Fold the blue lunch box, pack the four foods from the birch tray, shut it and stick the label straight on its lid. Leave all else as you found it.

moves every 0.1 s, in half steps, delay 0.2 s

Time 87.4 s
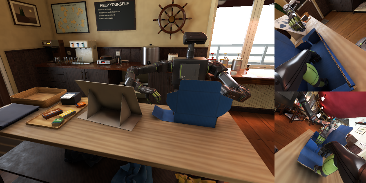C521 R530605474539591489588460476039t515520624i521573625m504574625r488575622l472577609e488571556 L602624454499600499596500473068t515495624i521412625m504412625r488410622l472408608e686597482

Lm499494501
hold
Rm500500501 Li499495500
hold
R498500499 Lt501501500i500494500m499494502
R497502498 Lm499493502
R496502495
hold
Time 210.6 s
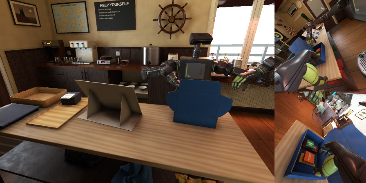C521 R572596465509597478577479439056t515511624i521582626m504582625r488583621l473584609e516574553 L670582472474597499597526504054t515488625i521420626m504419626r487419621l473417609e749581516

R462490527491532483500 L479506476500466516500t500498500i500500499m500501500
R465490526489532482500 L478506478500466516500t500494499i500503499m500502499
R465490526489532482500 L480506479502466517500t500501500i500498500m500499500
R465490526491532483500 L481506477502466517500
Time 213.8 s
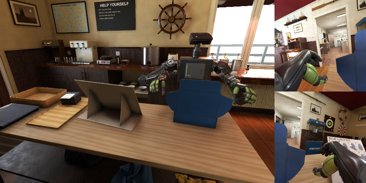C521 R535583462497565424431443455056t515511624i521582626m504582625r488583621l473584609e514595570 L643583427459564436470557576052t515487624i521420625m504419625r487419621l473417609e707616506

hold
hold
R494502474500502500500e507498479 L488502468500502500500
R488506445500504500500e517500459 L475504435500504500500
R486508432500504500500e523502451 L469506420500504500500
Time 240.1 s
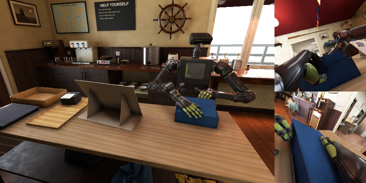C521 R585620454536593492542476413030t556604574i526645595m504653602r483645598l460622585e534604546 L608608478435545439515587548041t515481624i521426625m504425625r487425622l473423609e720614510

Ri502492508 L501502503r500498501
Ri502492508
Lr500499500
Ri502491509 L502492508
Ri503492508 L508476530495500501500r500499500
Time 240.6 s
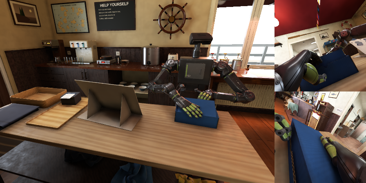C521 R585620454535593489542474413030t556604574i526644596m504653602r483645598l460622585e534605548 L608609478435545439515587548041t515481624i521426625m504425625r487424622l473423609e720615511

R501510505497498505500 L512454544492500502500r501501500e504496500
R502516501483498509500i502492508 L511422536491500504500e497486485
R499524497472498512500i501492508 L506416522492500502500r500501499e492482477
R499528495469498514500t500500499 L501452510e492490486
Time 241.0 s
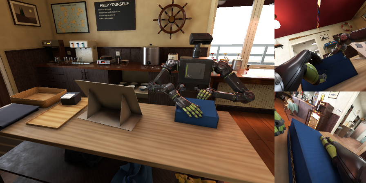C521 R585620454534593486542471414029t556604574i528643597m504653602r483645598l460622585e533606549 L610602484434542438514589544041t515481624i521426625m504425625r487424622l473423609e720614510

R499526493467498513500i500493508
R499524493470498513500
R499522495475498511500t500499500 L501498503
R498516499486500508500t499500500
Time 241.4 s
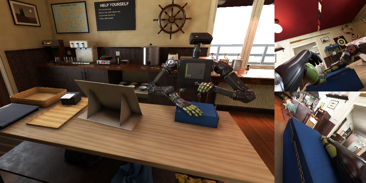C521 R584624450527589463545454423029t555604574i528642598m504653602r483645598l460622585e534612555 L610593486434540436514590542041t515481624i521426625m504425625r487425621l473423609e719612508

R501518503497500505500t500499500i500494506
hold
Rt502499501i500495505
Rt503499501
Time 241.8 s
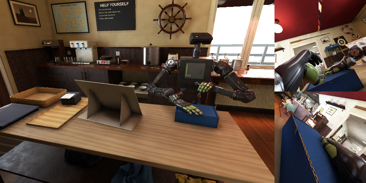C521 R584624449524587456547450427028t553604574i527641600m504653602r483645598l460622585e534612556 L611593486434540436513590542041t515481624i521426625m504425625r487425621l473423609e719612508

Rt502500501i499495505
R502512504e497496505 L500492500
R501500503t501500500i500495504e497484505 L500482500e501482498
R500482500i501495504e500474504 L500466500e503468499
R502462501e502462501 L502454501e501458498
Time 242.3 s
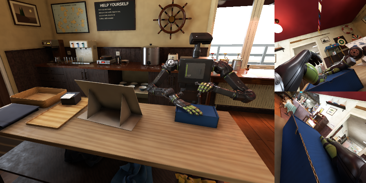C521 R584624449524587456548450427029t556604575i526641600m504653602r483645598l460622585e533610556 L611592486434540436513590542041t515481624i521426625m504425625r487425621l473423609e719611508

R501444503t499500500i500502499e498454499 L501444503e499454497
R501442503i500505495e498454499 L501446503e499454497
R501452503i500506494e500456500 L501454503e500458500
R501456503e500458500 L501456503e500458500
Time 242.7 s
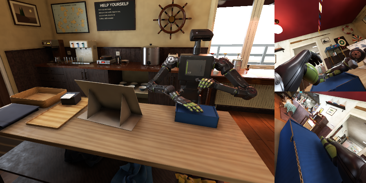C521 R584614449523587456548451427028t555604574i527640601m504653602r483645598l460622585e533601556 L611581486434540436513590542041t515481624i521426625m504425625r487425621l473423609e719601508

R499456502e500458500 L499456502e500458500
R499454502i500501499e500456500 L499456502e500458500
R502456501e500456500 L501456503e502458501
R502456501e501458498 L501458503e502458501
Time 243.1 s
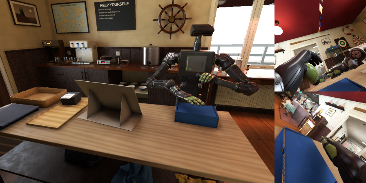C521 R584606449523587456548451427030t555604574i527643597m504653602r483645598l460622585e533592556 L610573486434540436514590542041t515481624i521426625m504425625r487425621l473423609e719592508

R501458503e500460500 L501458503e502458501
R501460503e502460501 L501462503e502458501
R501468503e503462502 L501470503e504460505
R501482503e502476501 L501482503e504476505
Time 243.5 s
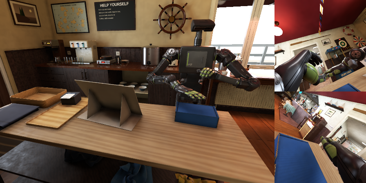C521 R584596449523587456548451427030t555604574i527644597m504653602r483645598l460622585e533583556 L611563486434540436513590542041t515481624i521426625m504425625r487425621l473423609e719583508

hold
R501500503
hold
hold
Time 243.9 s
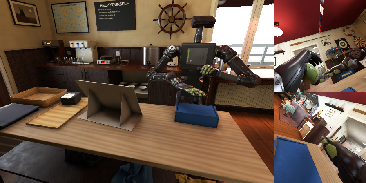C521 R584594449523587456548451427030t555604574i527644597m504653602r483645598l460622585e533580556 L611561486434540436514590542041t515481624i521426625m504425625r487425621l473423609e719580509

hold
Rt505498502i500498503
Rt520479513i498489511m500492507r500497503l500500501
Rt520450532i496476521m500481516r502489511l503496505
Rt496422545i495468523m500465521r503479517l506491511
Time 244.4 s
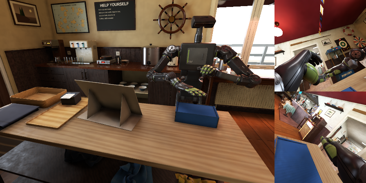C521 R584594449523587456548450427032t562600577i526641600m504652603r483644598l460623585e533580556 L611561486434540436513590542041t515481624i521426625m504425625r487425621l473423609e719580508

Rt453408539i496476515m500467515r504471519l509488512
Rt446430521i498483508m500475508r503473514l509488511
Rt456458504m500485503r502482507l506492506
Rt480482497l503494504
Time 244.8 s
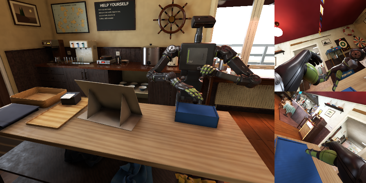C521 R584594449523587456548450427082t549516625i521610623m504617624r486620617l467613596e533580556 L611561486434540436513590542041t515481624i521426625m504425625r487425621l473423609e719580508

Rt490496498i500499500m500495500r500496501l501496503
R485492522507506499500t495512500i500490500m500487500r500487500l501489506 L505502491502498492500
R465486554518514501500t497512501 L509508475507494479500
R451482573524520502500t499513500m500488500r500489500 L513510468511492469500
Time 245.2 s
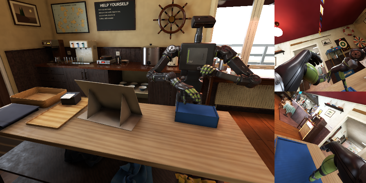C521 R583593451523588458546452426093t516493624i521599626m504604625r487604622l471603603e532580557 L611561485435542436515589543041t515481624i521426625m504425625r487425621l473423609e719579508

R445482579529522502500t500511500i500492499m500488500r500488500l501494503 L514512467511492465500
R445480577529522502500t500511500i500489500m500488500r500488500l501484503 L514514467511492465500
R446482578529522502500t500513500i500488500m499488500r500488500l501481502 L513514466511492465500
R446482578529522502500t500512500i500488500m499488500r500488500 L514512464513490466500e487460467
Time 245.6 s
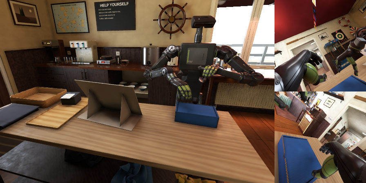C521 R571590468515595472534468411063t515509624i521586625m505587625r487587622l472591608e523576567 L614565477451561437533579551041t515481624i521426625m504425625r487425621l473423609e720572502

R446482578529522502500t500510500i500489500m500488500r500488500l500496500 L514512464513490466500e484460468
R446482578529522502500t500501500i500498500m500499500r500494500l500499500 L514514467511492465500e484466472
R446482578529522502500t501506499i500496499m500498499r500496500l500497500 L514514467512492467500e483470477
R446482578530522501500t500499500i500498500m500499500 L517512470513496468500e490466481
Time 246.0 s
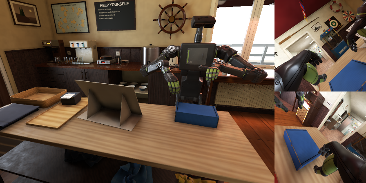C521 R561587483511599487521485403039t515520625i521574626m504574625r487574622l473577609e515570576 L617569470471575440547566559041t515481624i521426625m504425625r487425621l473423609e716564496

R445480577530522501500t500505499i500495499m500496499 L524506474518502469500
R445484577529522502500t499500500i500499500m500496500 L531504478523506472500
R446482578529522502500t500504500i500499500m500499500 L532502479524506474500
R446482578529522502500t500499500i500501500m500501500 L533502482524508474500
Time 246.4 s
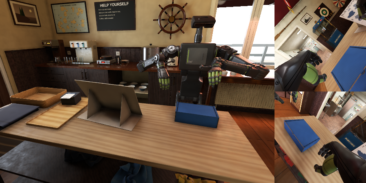C521 R548584500510599506504506400035t515523624i521571625m504573625r487572622l473574609e509560586 L622572464491586449560545566041t515481624i521426625m504425625r487425621l473423609e717556493

R445484577529522502500t500504500i500498500m501500500 L533502482524508474500
R446484575529522502500t500498500i500501500m500499500 L531502481526510475500
R445484577529522502500 L531504481526510475500
R445484577529522502500 L537502487524514482500
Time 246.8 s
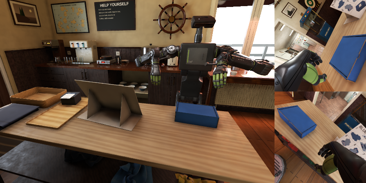C521 R535580519511596527485529405032t515525624i521570625m504572625r487572622l473574609e505550597 L630573460508594468572517568041t515481624i521426625m504425625r487425621l473423609e719549492

R446484578529522502500 L544498491524522495500
R463486557521516503500 L550494494524526502500
R485492526511508501500 L553494496523528504500
L552496493523528504500
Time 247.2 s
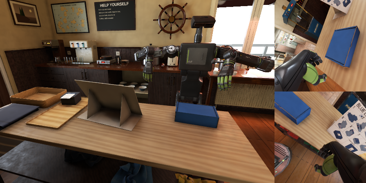C521 R525578534515589542472545415035t515522624i521572625m504571625r487572622l473574609e504540607 L637574457513597482580501560041t515481624i521426625m504425625r487425621l473423609e726545494

L549496491523528504500
L546496496516528512500
L545494502507526520500
L545492505500524525500
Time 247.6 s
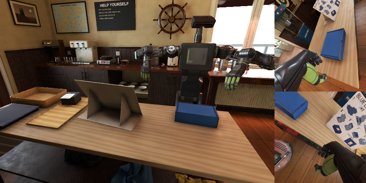C521 R524577535516588544470547417035t515522624i521572625m504571625r487572622l473574609e504540607 L649573456506600497592496538041t515481624i521426625m504425625r487425621l473423609e734544499

R502496504 L545492505498524529500
L545494502498524529500
L544496500498524529500
L543496501496526528500e528498532
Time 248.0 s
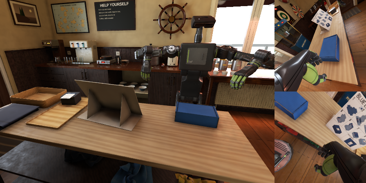C521 R524577536516588544470547417035t515522624i521572625m504571625r487572622l473574609e504540607 L658572457485599497597515521041t515481624i521426625m504425625r487425621l473423609e744545509

L542494503496524528500
L531494502498518520500
L514498503500508509500
hold
